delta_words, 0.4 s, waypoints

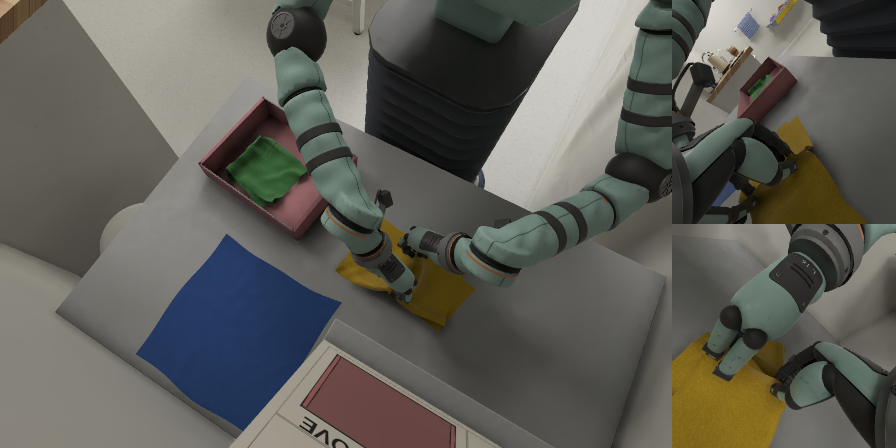R 83 753 176, 0 100 0, 70 0 -71, 0, tips 14 36 103, 18 47 104, 4 49 104. L 130 755 236, 0 100 0, 85 0 -52, 0, tips 13 -35 103, 17 -47 105, 4 -47 104. Base. Camera 1598, -3 93 36, 100 3 0

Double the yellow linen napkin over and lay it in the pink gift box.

R left 21 up 101 away 29 tipaway 0t500512495i499490496m500496498 L left 22 up 101 away 29 tipaway 0t501487495i500510496m499503499 B500500500
